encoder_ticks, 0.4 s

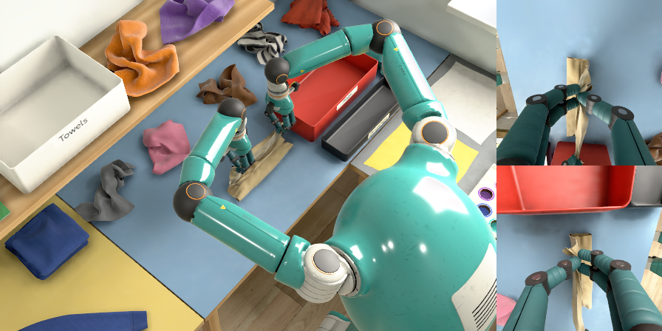R joints 122 65 -89 100 -77 82 60, 521 -161 102, -4 0 -100, -100 -1 4, 0, tips 0 -6 144, 12 6 146, -12 4 145. L joints 125 44 -86 89 -76 83 71, 520 25 111, -3 -1 -100, 100 1 -3, 0, tips 0 6 143, 12 -7 145, -12 -7 145. Torso joints 361. Base. Camera -223 768 1614, 39 -41 -82, -76 -65 -4
3436,2783,1036,3185,1176,2977,2728,0,0,-6,144,12,6,146,-12,4,145,3470,2553,1069,3065,1178,2994,2860,0,0,6,143,12,-7,145,-12,-7,145,361,0,0,2048

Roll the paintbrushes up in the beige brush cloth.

3441,2800,1017,3242,1171,2953,2762,0,0,1,141,12,0,143,-12,0,143,3465,2565,1066,3122,1170,2979,2902,0,0,1,141,12,-2,143,-12,-2,143,362,0,0,2048
